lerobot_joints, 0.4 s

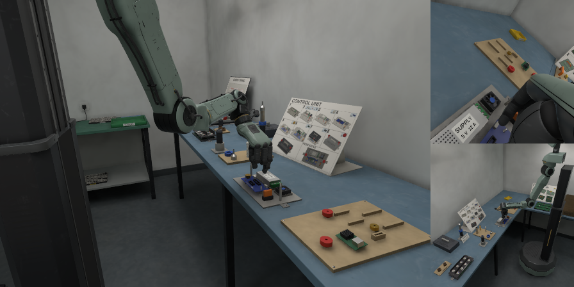R joints -43 18 77 -35 -110 108, 500 235 885, -1 0 -100, 30 -95 0, 18, tips 19 30 149, 20 82 150, 8 52 89, -13 49 79. Torso joints 783. Base. Camera 121 -662 1255, 22 93 -27, 97 -25 -5
{"j1.pos": -43.5, "j2.pos": 17.9, "j3.pos": 77.1, "j4.pos": -34.8, "j5.pos": -109.7, "j6.pos": 108.1, "grip.pos": 16, "thumb_x.pos": 19.1, "thumb_y.pos": 29.8, "thumb_z.pos": 148.6, "index_x.pos": 19.9, "index_y.pos": 81.8, "index_z.pos": 150.2, "middle_x.pos": 8.2, "middle_y.pos": 52.4, "middle_z.pos": 89.5, "ring_x.pos": -13.5, "ring_y.pos": 48.7, "ring_z.pos": 79.4, "t1.pos": 783.0, "forward.pos": 0.0, "left.pos": 0.0, "turn_left.pos": 0.0}

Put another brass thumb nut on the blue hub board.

{"j1.pos": -32.2, "j2.pos": 12.8, "j3.pos": 84.0, "j4.pos": -37.4, "j5.pos": -101.7, "j6.pos": 94.2, "grip.pos": 16, "thumb_x.pos": 19.3, "thumb_y.pos": 29.5, "thumb_z.pos": 148.6, "index_x.pos": 19.5, "index_y.pos": 82.2, "index_z.pos": 150.2, "middle_x.pos": 8.3, "middle_y.pos": 52.9, "middle_z.pos": 89.9, "ring_x.pos": -13.5, "ring_y.pos": 48.7, "ring_z.pos": 79.5, "t1.pos": 783.0, "forward.pos": 0.0, "left.pos": 0.0, "turn_left.pos": 0.0}
